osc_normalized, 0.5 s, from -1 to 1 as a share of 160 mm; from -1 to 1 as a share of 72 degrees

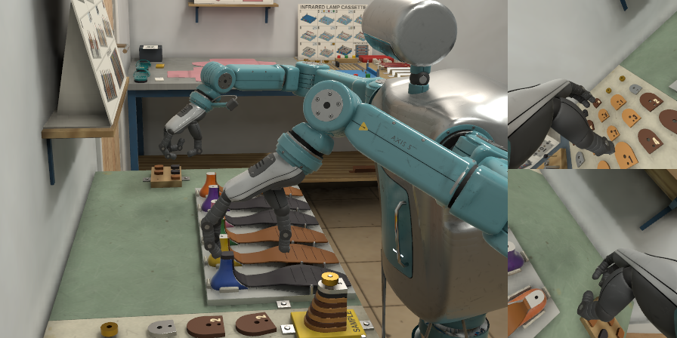R 586 -360 95, 0 0 -100, 94 34 0, 16, tips 17 25 106, 17 69 108, 6 43 74. L 499 379 207, 0 0 -100, -100 -1 0, 80, tips 15 1 125, 24 -94 125, 7 -94 125. Base. Camera 597 1209 602, -12 -94 -32, -99 12 2

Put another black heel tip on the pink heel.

[0.090, -0.637, -0.136, -0.004, -0.001, 0.060, 0.68, 0.000, 0.000, 0.000, 0.000, 0.000, 0.000, 0.000, 0.000, 0.000, 0.000, 0.000, 0.000, 0.000, 0.000, 0.000, -0.67, 0.000, 0.000, 0.000, 0.000, 0.000, 0.000, 0.000, 0.000, 0.000, 0.000, 0.000, 0.000]
